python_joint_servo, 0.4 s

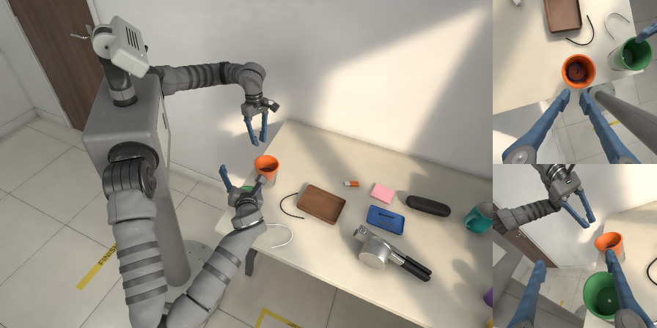R joints 8 63 -15 135 -76 57 -50, 347 -103 198, 6 96 -27, 93 -15 -33, 124. L joints 72 35 -58 122 -142 127 -23, 439 80 185, 11 -22 -97, -86 -51 2, 20. Camera 249 -767 944, 12 69 -72, 99 -15 2
right.servo_j([0.132, 1.100, -0.269, 2.360, -1.319, 0.995, -0.864])
right.gripper.move(0.124)
left.servo_j([1.259, 0.612, -1.019, 2.138, -2.470, 2.224, -0.406])
left.gripper.move(0.020)

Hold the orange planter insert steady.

right.servo_j([0.481, 0.882, -0.650, 2.285, -1.901, 0.944, -0.571])
left.servo_j([1.427, 0.380, -1.293, 1.855, -2.459, 2.258, -0.308])
